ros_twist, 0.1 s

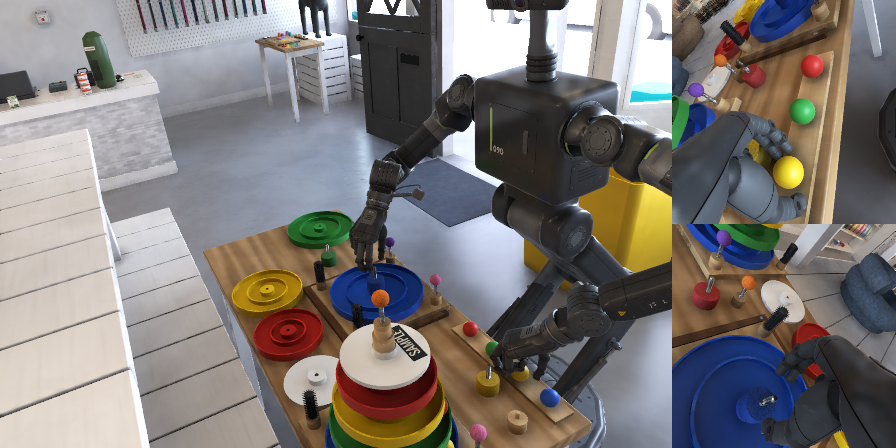R 399 -112 123, 0 0 -100, 86 51 0, 49, tips 15 14 125, 24 79 126, 7 79 126, -10 40 66, -21 39 60. L 280 288 28, 0 0 -100, -62 78 0, 47, tips 15 -16 124, 24 -77 126, 6 -78 125, -10 -40 66, -22 -39 60. Base. Camera 890 879 845, -33 -81 -48, -90 42 -10

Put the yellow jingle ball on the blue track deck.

right_twist: {linear: {x: 0.000, y: 0.000, z: 0.000}, angular: {x: 0.00, y: 0.00, z: 0.00}}
right_gripper: {position: 0.049}
right_thumb: {thumb_x: 0.000, thumb_y: 0.000, thumb_z: 0.000}
right_index: {index_x: 0.000, index_y: 0.000, index_z: 0.000}
right_middle: {middle_x: 0.000, middle_y: 0.000, middle_z: 0.000}
right_ring: {ring_x: 0.000, ring_y: 0.000, ring_z: 0.000}
right_little: {little_x: 0.000, little_y: 0.000, little_z: 0.000}
left_twist: {linear: {x: 0.000, y: 0.000, z: 0.000}, angular: {x: 0.00, y: 0.00, z: 0.00}}
left_gripper: {position: 0.047}
left_thumb: {thumb_x: 0.000, thumb_y: 0.000, thumb_z: 0.000}
left_index: {index_x: 0.000, index_y: 0.000, index_z: 0.000}
left_middle: {middle_x: 0.000, middle_y: 0.000, middle_z: 0.000}
left_ring: {ring_x: 0.000, ring_y: 0.000, ring_z: 0.000}
left_little: {little_x: 0.000, little_y: 0.000, little_z: 0.000}
cmd_vel: {linear: {x: 0.000, y: 0.000}, angular: {z: 0.00}}
